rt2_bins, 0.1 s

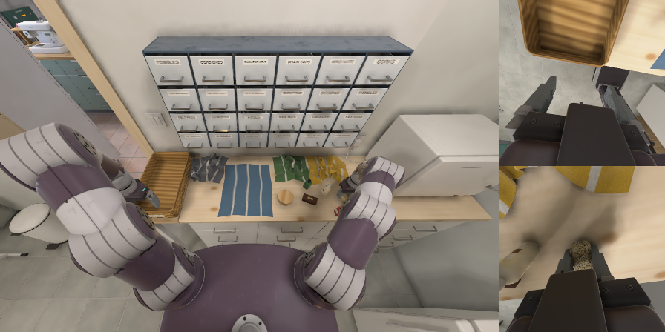R 454 -512 19, 0 0 -100, 0 -100 0, 36. L 322 432 195, 0 0 -100, 0 -100 0, 94. Base. Head 0 52. Camera 17 1 829, 62 0 -78, 0 -100 0

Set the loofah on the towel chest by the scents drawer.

0 128 128 128 127 128 128 165 128 128 128 128 128 128 0 128 128 128 128 128
